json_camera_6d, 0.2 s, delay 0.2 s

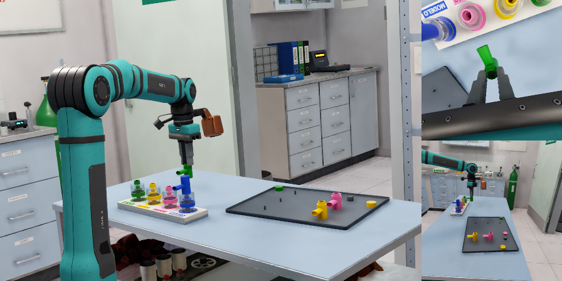R -75 66 1888, 9 98 17, -63 -8 77, 19. Camera 530, -8 -98 -17
{"arm": {"position": [-0.075, 0.066, 1.888], "rotation": [-0.770, 0.180, -0.612, -0.631, -0.075, 0.772], "gripper": 0.019}}

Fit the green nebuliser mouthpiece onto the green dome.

{"arm": {"position": [-0.195, 0.062, 1.914], "rotation": [-0.784, 0.170, -0.597, -0.615, -0.078, 0.785], "gripper": 0.014}}
